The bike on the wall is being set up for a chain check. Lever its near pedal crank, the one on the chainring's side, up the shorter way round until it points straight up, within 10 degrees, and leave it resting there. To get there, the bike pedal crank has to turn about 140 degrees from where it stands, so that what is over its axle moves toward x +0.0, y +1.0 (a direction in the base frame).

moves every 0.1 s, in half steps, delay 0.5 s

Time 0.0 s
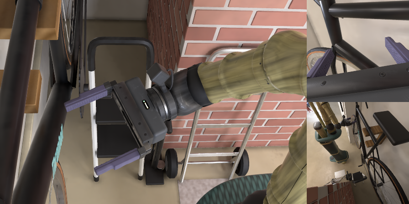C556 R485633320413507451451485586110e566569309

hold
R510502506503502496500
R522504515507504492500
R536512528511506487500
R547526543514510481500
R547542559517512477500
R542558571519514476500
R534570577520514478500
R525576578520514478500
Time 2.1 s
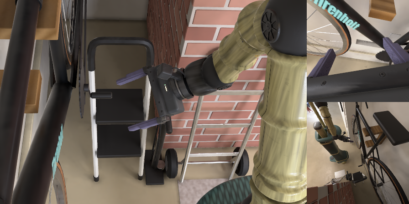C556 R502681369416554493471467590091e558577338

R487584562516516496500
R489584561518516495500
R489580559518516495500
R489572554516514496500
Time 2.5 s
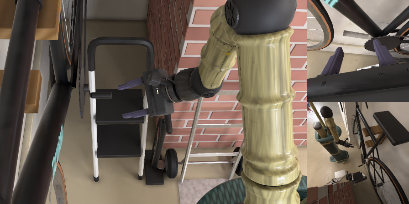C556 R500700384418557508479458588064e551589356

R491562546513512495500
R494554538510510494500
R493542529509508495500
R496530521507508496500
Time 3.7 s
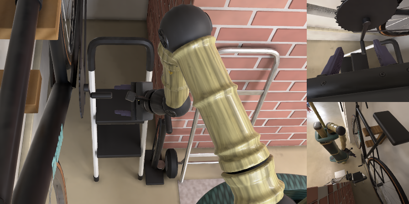C556 R495737410429559539493439579064e530625377

R485556543500502496500
R484566550500504496500
R482570554
R479570553500504496500
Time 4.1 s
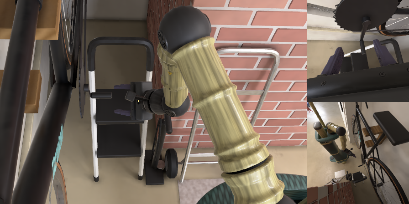C556 R495739411430559540494439579064e529626377

R481570552500504496500
R478570551500504496500
R479572553500504496500
R477572552500504496500
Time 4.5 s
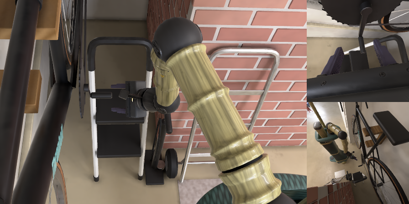C556 R491752421432561541493440579064e528637381

R476570550500504496500
R477562545
R479552537501502497500
R483542530
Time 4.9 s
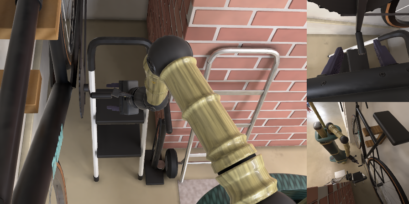C556 R487768433435564542493440580064e526654384

R481532524
R486524517
R491516512
hold
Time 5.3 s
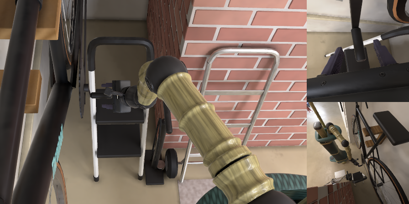C556 R482783444438565543494441580064e527672385

hold
hold
R500500500500500500460
R500500500500500500460
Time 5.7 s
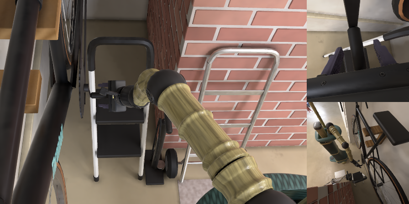C556 R478790449439566544494441580064e528684384

R500500500500500500460
R500500500500500500481
hold
hold
hold
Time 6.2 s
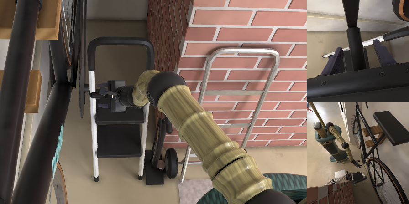C556 R478790449439566544494441580059e529686384

hold
R499496507
R498490517
R497482531
R497472543
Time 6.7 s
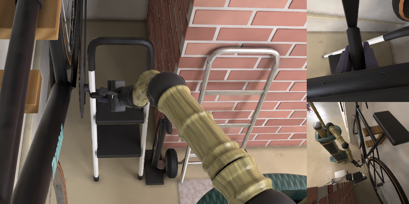C556 R478790449439566544494441580024e529686384

R495460556
R494448558
R495432560499500498505
R495420560
R495410553
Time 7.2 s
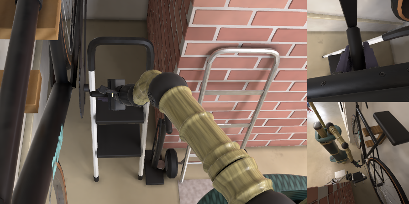C556 R478789451439566544494441581024e530686384

R495404544
R497404531
R499404519501500497504
R499406507498500497500
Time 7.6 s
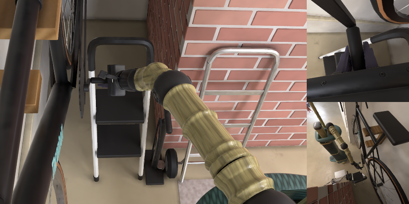C556 R477781462439566543494441581024e533686386

R501406497
R501404486e487402489
R504402475e487394482
R505404463
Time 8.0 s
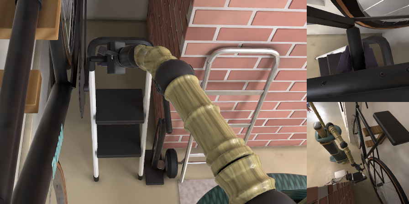C556 R476762472439566543494442581023e532675388

R506408453499500498500
R506416442
R507424434
R507436432497498499500
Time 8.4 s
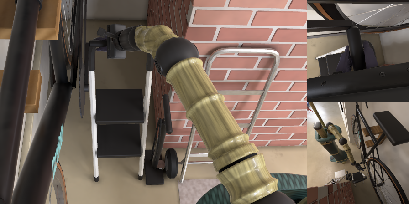C556 R476743472440567543494442581024e531655387

R507448432
R508460436498500497500
R507470443
R507476450
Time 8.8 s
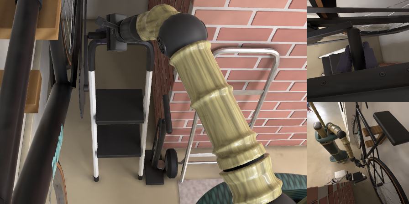C556 R477724462440567543494442581024e530632381

R504480459
R504484466
R503486473
R503488480
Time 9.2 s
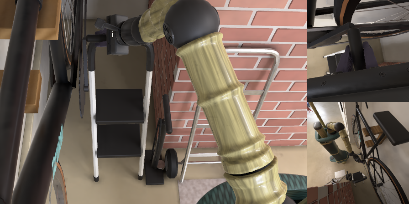C556 R478713447440568543494443582024e531615372

R502490487
R502492495
R502492499
hold
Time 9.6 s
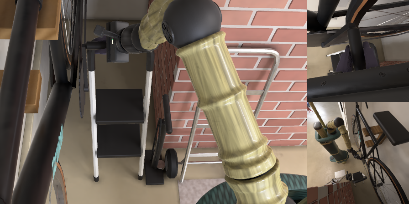C556 R479709438441568543494443582024e529608365

hold
R503492501500500500540
hold
hold
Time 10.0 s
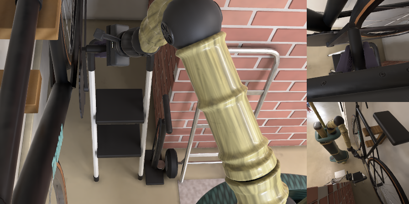C556 R479709434441569542494444582024e529607364

R501502497
hold
hold
R505496497
R513486490
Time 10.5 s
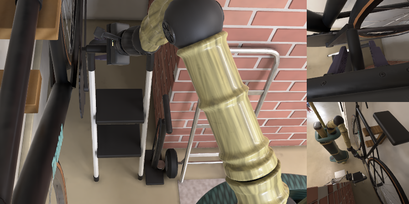C556 R479708435441568543494443582057e529606363

R522476486
R529464479
R539454471
R546448467
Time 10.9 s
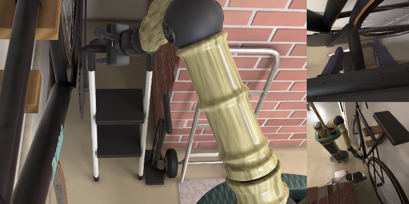C556 R479708434441569542494444582064e529606363

R544448468
R539454471
R533462477
R526470481
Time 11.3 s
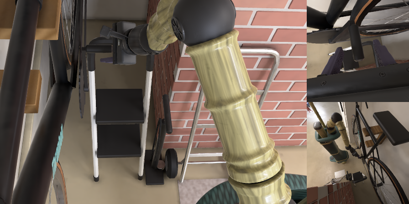C556 R484702431441569543494443582064e532601360

R516480488
R507492496
hold
hold
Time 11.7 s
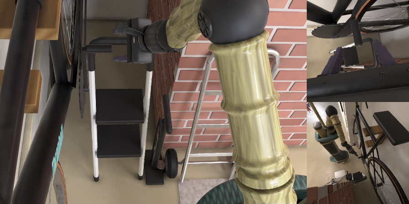C556 R494691424441568543494443582064e540590352

hold
hold
hold
hold
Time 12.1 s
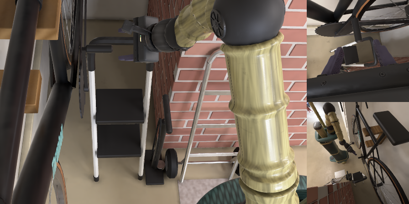C556 R497687422441569542493443582064e544586349

hold
hold
hold
hold
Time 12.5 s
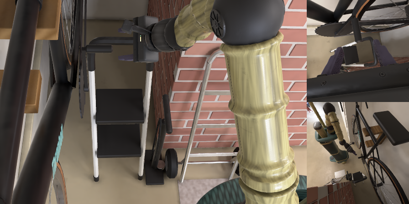C556 R497687422441569542493444582064e544587349

hold
hold
hold
hold
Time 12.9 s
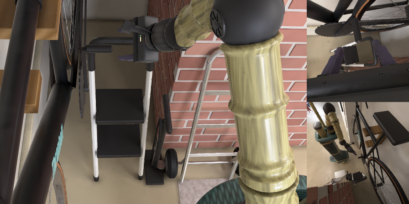C556 R497687422441569542493444582064e544587349

done
